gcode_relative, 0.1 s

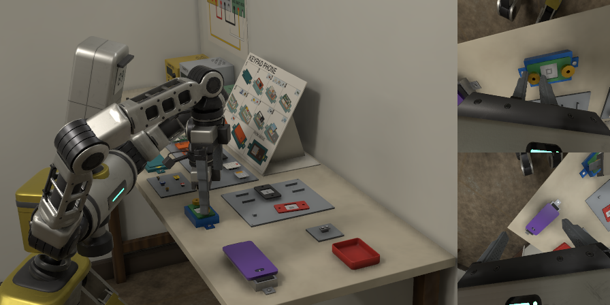R 386 -117 235, 0 0 -100, 0 100 0, 110. L 296 118 42, 0 0 -100, -17 99 0, 23. Base. Camera 812 -1578 873, -24 90 -36, 97 24 -5

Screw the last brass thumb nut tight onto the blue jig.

T2 G91 G1 X0.0 Y0.0 Z0.0 A-0.1 B0.1 C-11.6 S0.2
